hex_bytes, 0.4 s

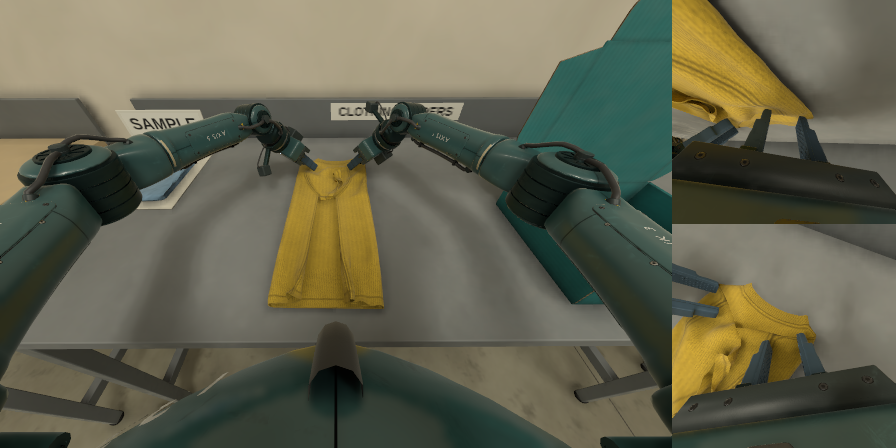R 60 355 608, -45 77 45, 69 -2 72, 36. L -82 354 603, 46 76 46, -71 0 70, 36. Base. Head 0 45. Camera 379, 0 71 71, 100 0 0

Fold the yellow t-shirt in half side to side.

7D67FF83580B7FA80AAC582D803837800800800AD0800800800800800
